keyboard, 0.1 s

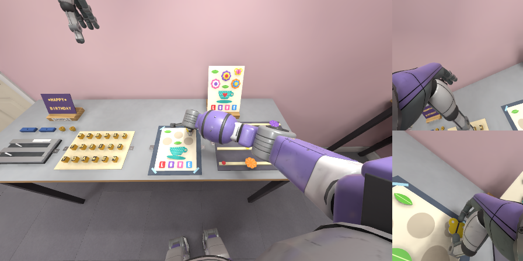R -32 578 464, 0 100 0, -1 0 100, 19, tips 17 22 107, 17 68 108, 7 44 66, -10 41 60. L -285 103 418, 0 100 0, 20 0 -98, 96, tips 15 12 123, 21 -106 124, 4 -106 125, -13 -107 122. Base. Head -11 52. Camera 595, 0 78 62, 100 0 0

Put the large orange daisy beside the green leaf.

R> d1 f6 w1 x15
